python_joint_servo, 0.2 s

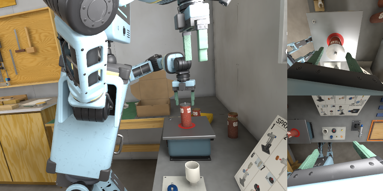R joints 6 134 46 102 -41 101 -140, 357 -298 514, 0 0 -100, 0 -100 0, 110. L joints 124 32 -96 110 103 -88 140, 427 111 264, -1 0 -100, 89 -46 -1, 72. Torso joints 463. Base. Camera 194 -794 531, 2 98 -21, 99 -5 -12
right.servo_j([0.110, 2.341, 0.800, 1.777, -0.722, 1.771, -2.435])
right.gripper.move(0.110)
left.servo_j([2.169, 0.563, -1.671, 1.925, 1.799, -1.535, 2.435])
left.gripper.move(0.072)
torso.move(0.463)
base.move(0.000, 0.000, 0.000)

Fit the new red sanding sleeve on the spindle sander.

left.servo_j([2.199, 0.571, -1.643, 1.918, 1.837, -1.570, 2.427])
left.gripper.move(0.063)
